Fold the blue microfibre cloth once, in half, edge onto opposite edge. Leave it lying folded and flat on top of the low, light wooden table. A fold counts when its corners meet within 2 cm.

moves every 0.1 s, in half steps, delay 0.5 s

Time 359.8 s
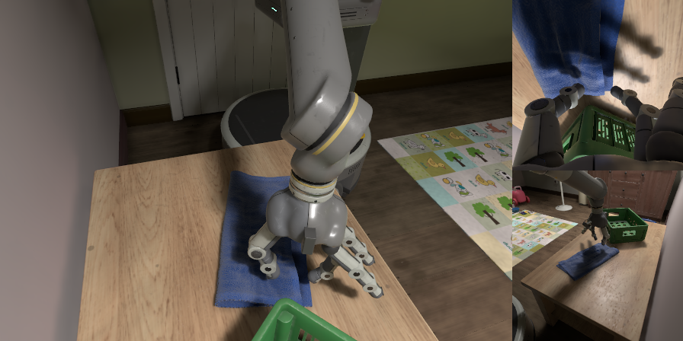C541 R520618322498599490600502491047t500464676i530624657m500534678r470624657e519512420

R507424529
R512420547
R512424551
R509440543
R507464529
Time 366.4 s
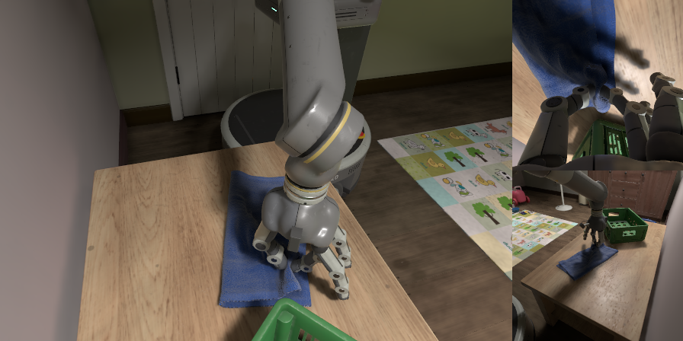C541 R519622328498600499597502476002t500485677i530597675m500511679r470595676e520515420

hold
R503500499m500484493
R507500499t500503498i500508496m500493496r500508496
R510500498t500489499i500517491m500510498r500517491
R508500497t500480499i500522487m500521499r500527482
R508500497t500479500i500522485m500523500r500521485
R507500499t500482499m500515500r500513490
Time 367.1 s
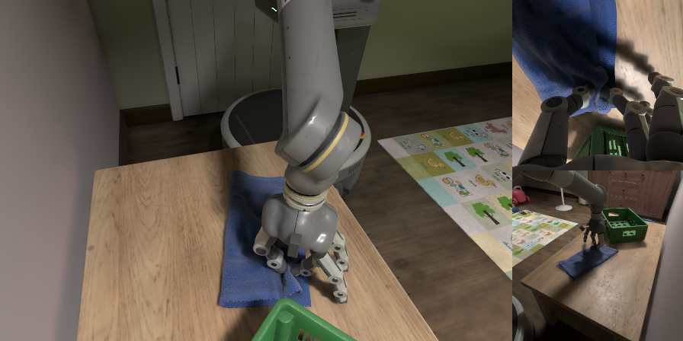C541 R519625328498600499597502476002t500485677i530595676m500511679r470595676e520517420

R509500500t500487499m500506500r500506495
R509500500t500496500
R510500498t500501500
R508500497t500504501i500501499
R507500499r500502498
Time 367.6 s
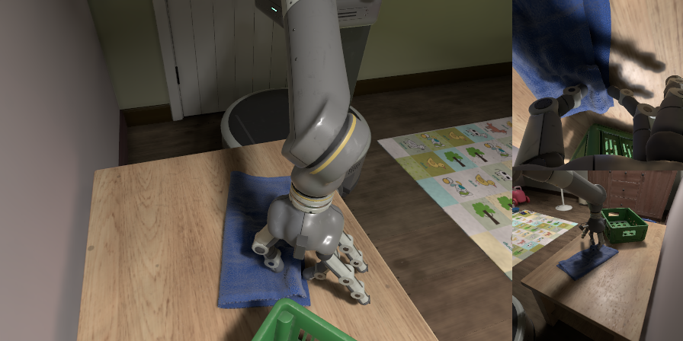C541 R522625328498600499597502476040t500468676i530620661m500531678r470621660e521518420

R507494499t500502500
R505476498
R500458500t500501500r500503497
R498446504
R501440507
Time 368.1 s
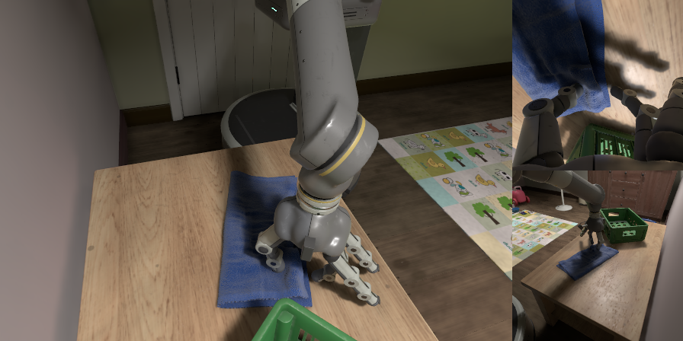C541 R524625327498600499597502476048t500463676i530624657m500533678r470623659e523519419

R503430517
R504422526
R504416535
R505416537
R503428532
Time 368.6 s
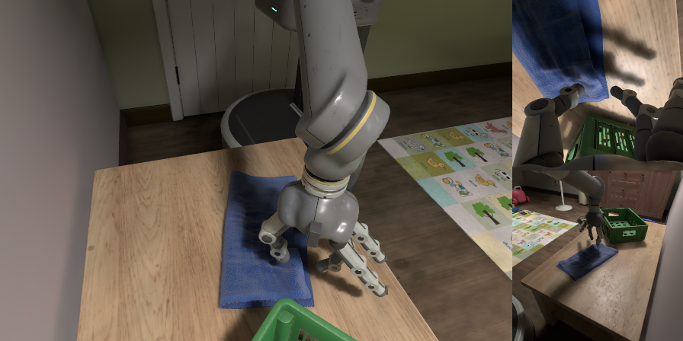C541 R525616327498600498597502476046t500464676i530625657m500534678r470622659e523512420

R503450523
R502476514
hold
hold
hold
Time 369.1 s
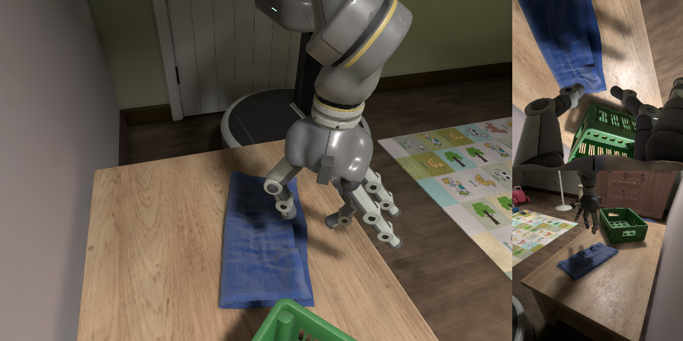C541 R526596334498600498597502476046t500464676i530625657m500534678r470622659e520489427

R501506518500490500500
R501514538500480500500
R499520552500472500500
R499526561502466501500
R501528566502462501500
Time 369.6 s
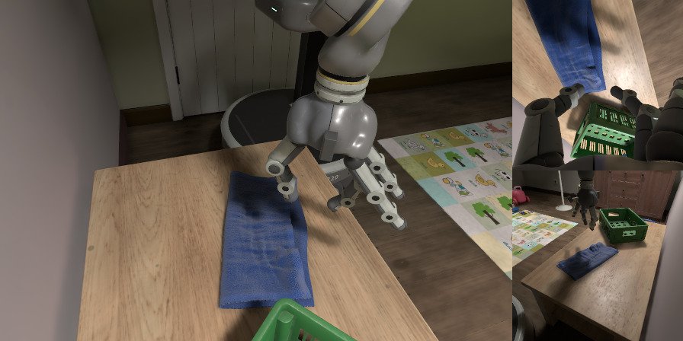C541 R526589338498600499597502476046t500464676i530625657m500534678r470622659e520482430

R499526565500462500500
R499526565501464498500
R499526565503464499500
R501526566503464499500
R501528566503464499500
